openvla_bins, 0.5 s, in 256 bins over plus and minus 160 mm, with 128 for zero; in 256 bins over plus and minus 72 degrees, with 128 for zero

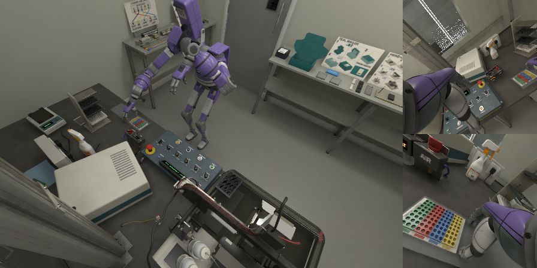R -554 -136 1474, -5 64 77, -72 50 -47, 60, tips 15 9 124, 24 84 126, 6 84 125, -10 40 66. L -135 -286 1114, -6 64 76, 64 -56 52, 96, tips 15 12 123, 21 -106 124, 4 -106 125, -13 -107 122. Base. Camera 1855, 5 -64 -77

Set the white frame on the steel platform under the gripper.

146 142 121 128 128 128 159 128 128 128 128 128 128 128 128 128 128 128 128 128 128 128 128 128 128 255 128 128 128 128 128 128 128 128 128 128 128 128 128 128 128
